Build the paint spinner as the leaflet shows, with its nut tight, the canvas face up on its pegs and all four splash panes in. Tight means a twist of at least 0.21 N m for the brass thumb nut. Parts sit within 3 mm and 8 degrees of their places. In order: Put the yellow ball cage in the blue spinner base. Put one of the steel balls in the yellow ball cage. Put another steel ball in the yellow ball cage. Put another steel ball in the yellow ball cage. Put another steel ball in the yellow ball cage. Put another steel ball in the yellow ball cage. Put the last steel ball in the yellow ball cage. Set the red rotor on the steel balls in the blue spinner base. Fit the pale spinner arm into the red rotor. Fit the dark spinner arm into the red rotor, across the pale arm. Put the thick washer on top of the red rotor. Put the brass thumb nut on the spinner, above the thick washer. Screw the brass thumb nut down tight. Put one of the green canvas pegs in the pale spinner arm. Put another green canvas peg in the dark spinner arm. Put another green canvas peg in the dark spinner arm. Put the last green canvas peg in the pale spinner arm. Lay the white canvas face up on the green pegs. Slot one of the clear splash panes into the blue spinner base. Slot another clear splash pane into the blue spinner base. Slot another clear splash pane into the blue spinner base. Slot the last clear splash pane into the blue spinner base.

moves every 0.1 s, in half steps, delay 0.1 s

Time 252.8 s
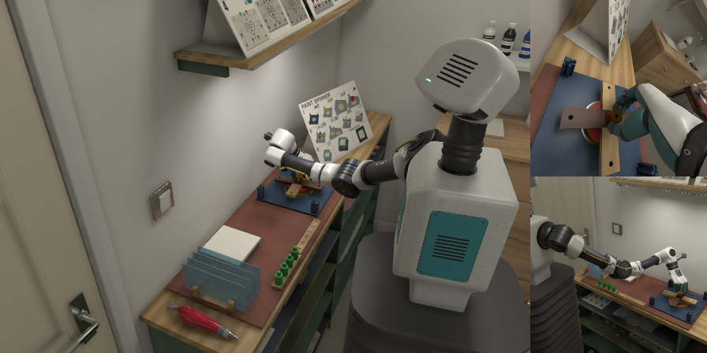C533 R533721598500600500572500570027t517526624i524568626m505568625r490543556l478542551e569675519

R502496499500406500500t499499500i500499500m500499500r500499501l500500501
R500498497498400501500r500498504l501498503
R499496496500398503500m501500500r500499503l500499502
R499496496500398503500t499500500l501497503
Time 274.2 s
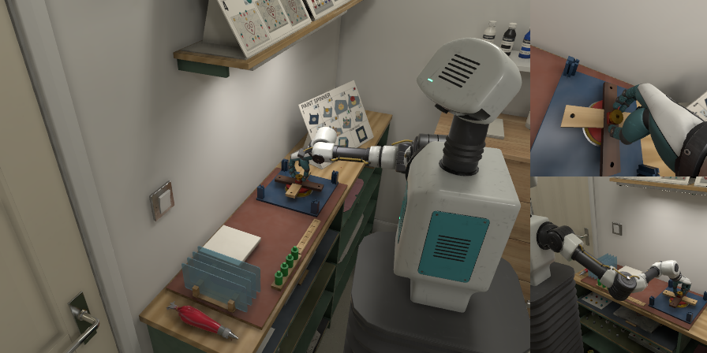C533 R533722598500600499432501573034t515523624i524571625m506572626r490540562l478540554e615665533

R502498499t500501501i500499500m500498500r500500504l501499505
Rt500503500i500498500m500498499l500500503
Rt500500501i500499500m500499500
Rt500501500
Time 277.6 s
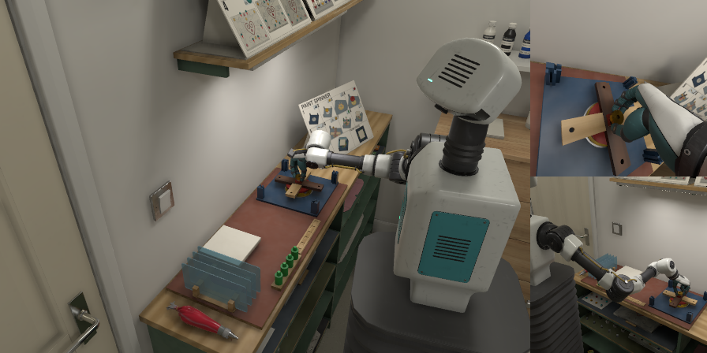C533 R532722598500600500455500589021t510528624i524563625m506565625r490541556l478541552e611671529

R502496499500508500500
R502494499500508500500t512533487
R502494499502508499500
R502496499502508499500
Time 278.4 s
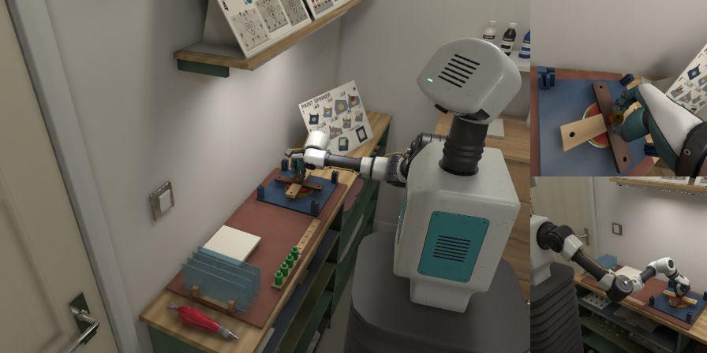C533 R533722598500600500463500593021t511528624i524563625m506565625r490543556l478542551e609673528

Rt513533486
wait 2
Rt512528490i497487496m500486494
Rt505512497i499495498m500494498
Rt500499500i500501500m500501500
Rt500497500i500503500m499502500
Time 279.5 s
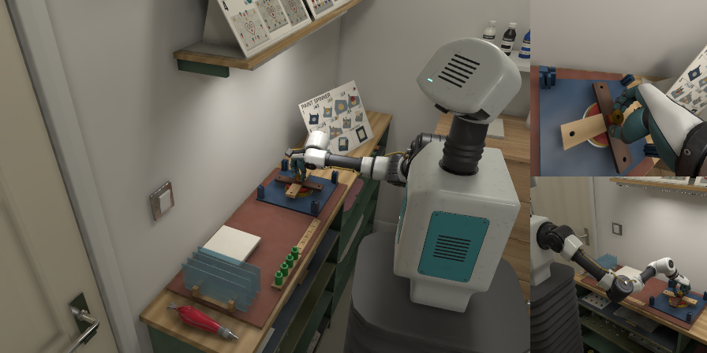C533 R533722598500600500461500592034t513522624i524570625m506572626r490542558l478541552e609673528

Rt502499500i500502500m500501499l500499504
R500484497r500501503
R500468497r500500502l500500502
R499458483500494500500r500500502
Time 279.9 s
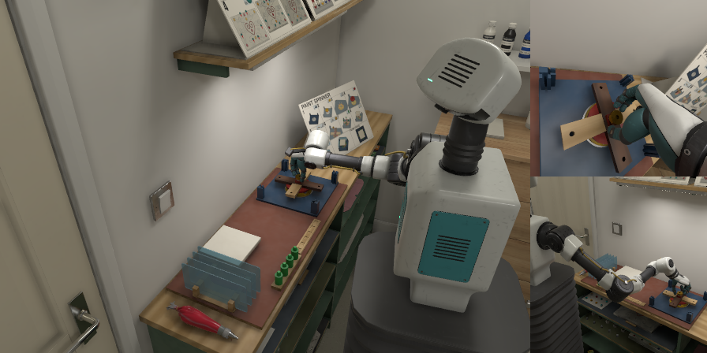C533 R533720598500600500462500592037t515521624i524573625m506573625r490541563l478540557e609672529

R497458461500488500500r500499502
R495474433500478500500l501500501
R492492409500470500500
R490504393500466500500
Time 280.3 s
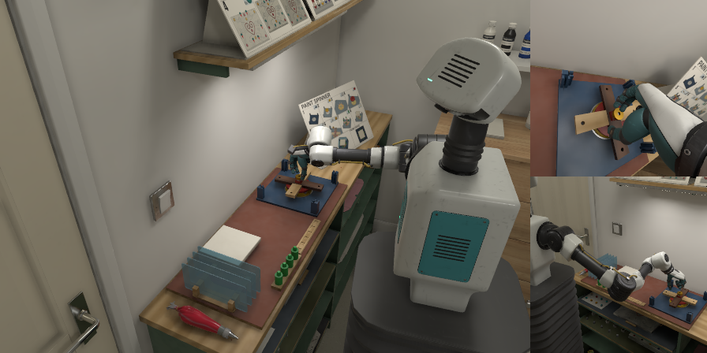C533 R532714588500600501451499587038t515520624i524573625m506573625r490540566l479540559e617664533

R489506389499464498500l500500501
R489506386499464498500
R487506390498464501500
R487506390498464501500
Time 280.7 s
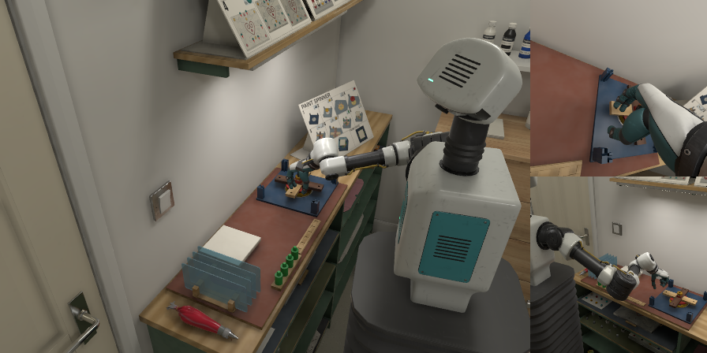C533 R530716566500600501431499572038t515520624i524573625m506573625r490540566l479539560e626656534

R489506389497464500500
R489506389499464498500
R487506390500464500500
R486506392500464500500
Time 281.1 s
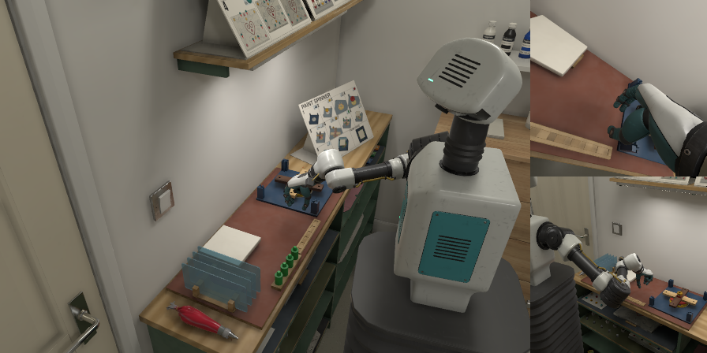C533 R528718543500600500414500552038t515520624i524573625m506573625r490540566l479539560e630663529

R487506393500464500500
R488506397499466498500
R488504405499468498500
R490504416500472500500
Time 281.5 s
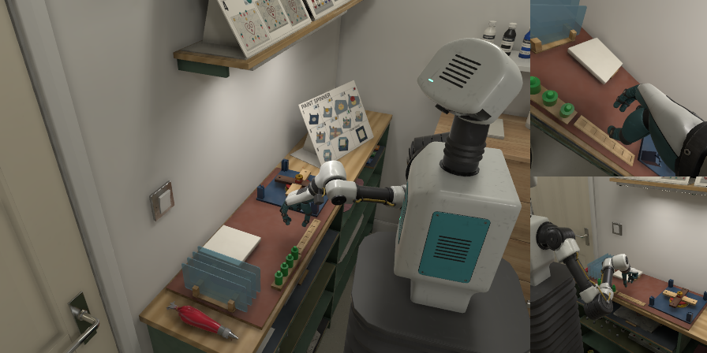C533 R526719521500600500404500529038t515520624i524573625m506573625r490540566l479539560e628685510

R491504428500476500500
R492502438500480500500
R492502448500484500500
R493502459499486498500
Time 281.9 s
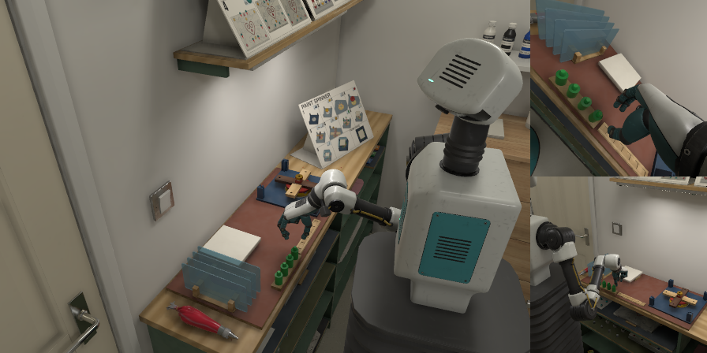C533 R525720506500600501401499512038t515520624i524573625m506573625r490540566l479539560e623698490

R496500470499490498500
R498498481
R498498491500498500500
hold
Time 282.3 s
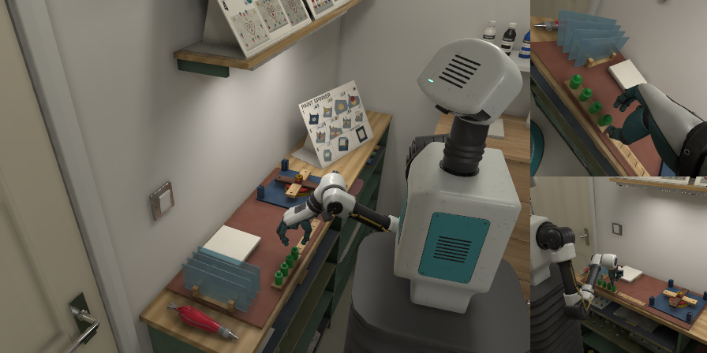C533 R524720501500600500400500506038t515520624i524573625m506573625r490540566l479539560e619701481

hold
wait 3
R497500500
hold
hold
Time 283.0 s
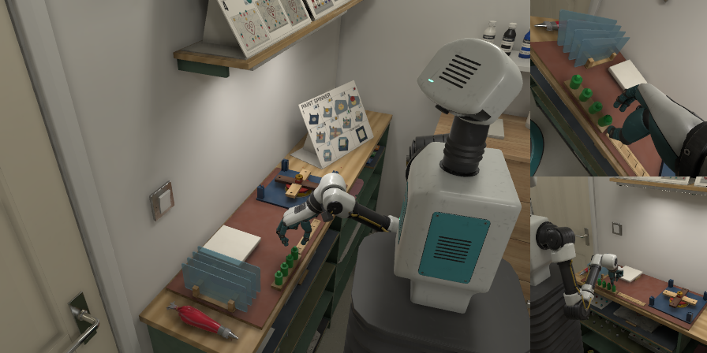C533 R524721501500600500400500506038t515520624i524573625m506573625r490540566l479539560e619701481

R498498497
hold
hold
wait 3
R500510497
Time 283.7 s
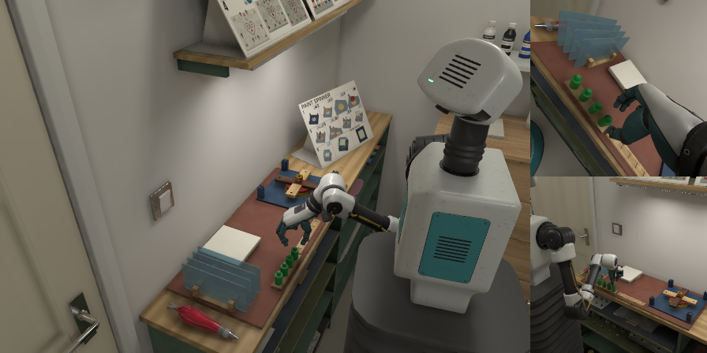C533 R524721501500600500400500506038t515520624i524573625m506573625r490540566l479539560e619701480

R502522496
R501528494
R499528496
R500526497
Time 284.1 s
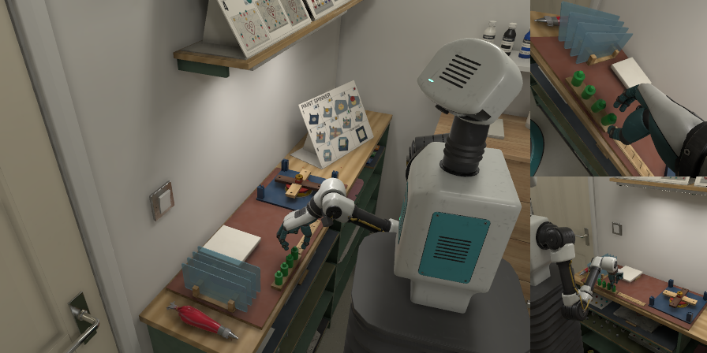C533 R524725501500600500400500506038t515520624i524573625m506573625r490540566l479539560e620701478

R499522498
R499516498
R498510497
R499504498
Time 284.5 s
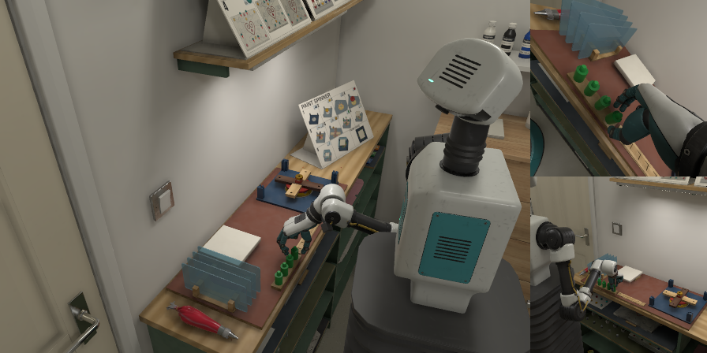C533 R525730501500600500400500506038t515520624i524573625m506573625r490540566l479539560e621702476

R499500498
hold
Rt500505500i500496500m501496500
hold
Ri500496500m500496500
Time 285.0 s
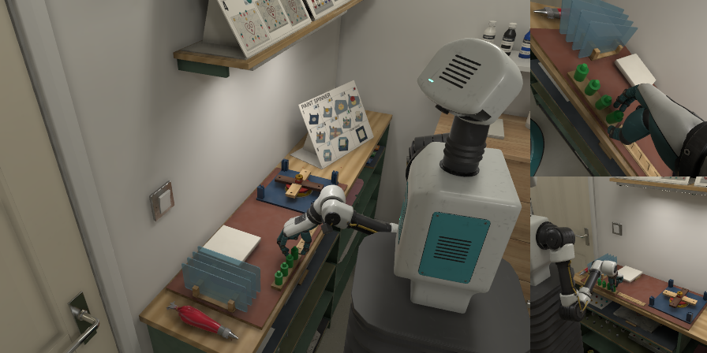C533 R525731501500600500400500506036t515522624i524572625m506572625r490540566l479539560e621702476

Rt500504500i500496500m500496500
Ri500496500m500496500
Rt500504500i500496500m500496500
Rt500504500i500496500m500496500
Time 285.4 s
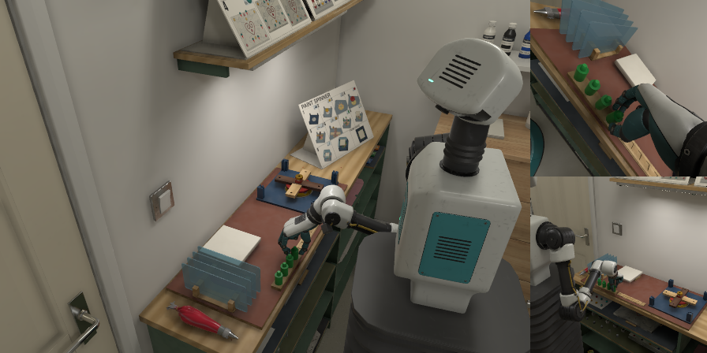C533 R525731501500600500400500506025t515527624i524566625m506566625r490540566l479539560e621702476

Rt500504500i500496500m500496500
Rt500499500i500498500m500496500
Rt500503499m500499500
Rt501510498i499497499m500498499r500500498l500500498
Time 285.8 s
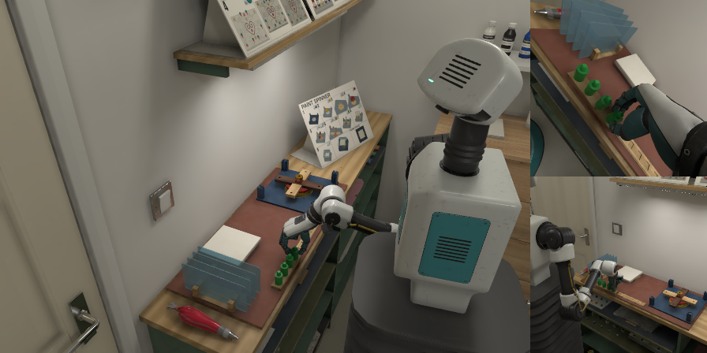C533 R525731501500600500400500506020t515528625i524563626m506562625r490540566l479539560e621702476

Rt501512497i499496499r500500497
Rt501510497m500497498l501500497
Rt500510497i499494498m499495498r500500497
Ri499493498m499494498r500500497l501501498
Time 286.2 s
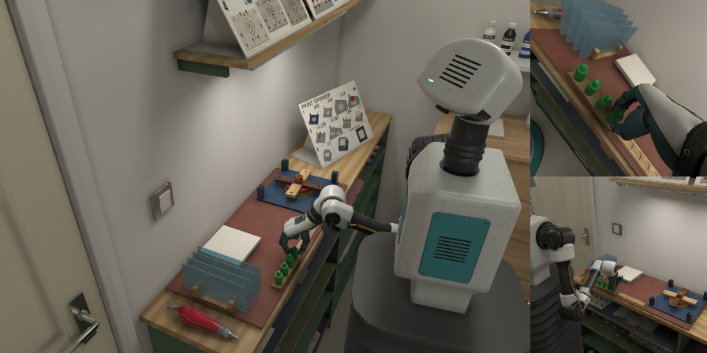C533 R525731501500600500400500506018t515531624i524564626m507563625r490540563l479540557e621702476

Rr500500497l500500498
Rr500500497l500500498
Rt501511497l500500498
R498488497r500501497l500501498
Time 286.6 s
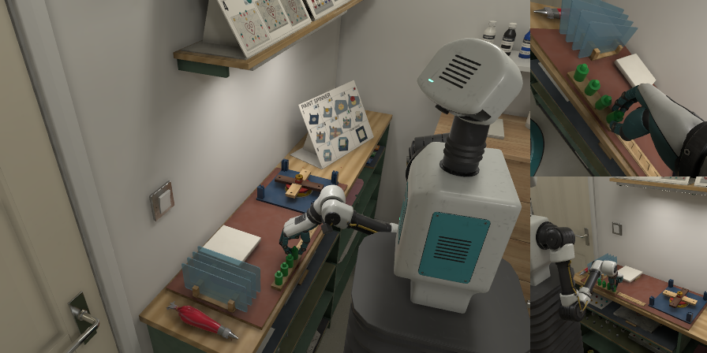C533 R525731501500600500400500506017t515531624i524563625m506562625r491540559l479540554e621702476

R498476497l500501498
R499464498t501512497i499493498r499501498l500501498
R499454498m500494498r499501499
R499442498l500501499
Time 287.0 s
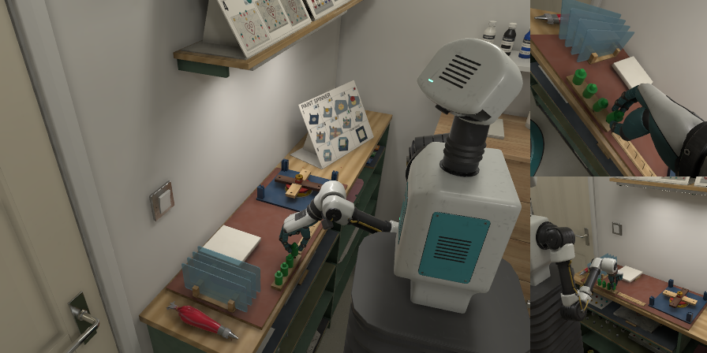C533 R525726501500600500400500506017t515531624i524563625m506562625r490541557l478541552e621701477

R497432502r500502499
R490426516499498496500t501513497
R482430535501494492500t501513496i499493498
R471454564501492489500t502514496i499492498
